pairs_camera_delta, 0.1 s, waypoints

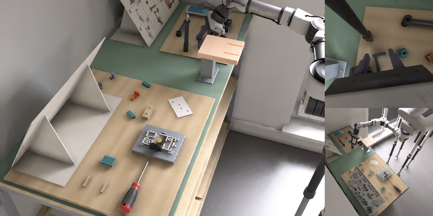R 165 -293 1658, -50 63 59, -4 -70 71, 54. Base. Camera 1841, 0 -72 -70

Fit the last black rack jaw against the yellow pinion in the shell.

position x=-6 y=+7 z=+7 rotation rx=+0.1 ry=+0.0 rz=+0.1
